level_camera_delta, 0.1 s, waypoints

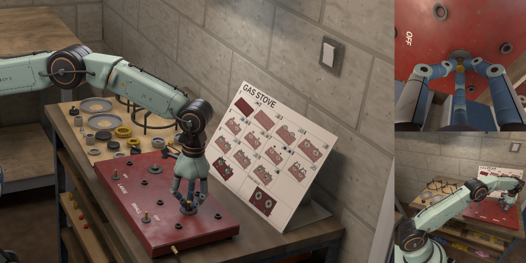R 40 908 1357, 0 100 0, 92 0 40, 11, tips 0 -13 146, 12 6 146, -11 6 146. Base. Camera 988, 3 46 89, 100 -7 0

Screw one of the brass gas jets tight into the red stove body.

R501500500500529500489t500510495i485493492m512493493 B500500500
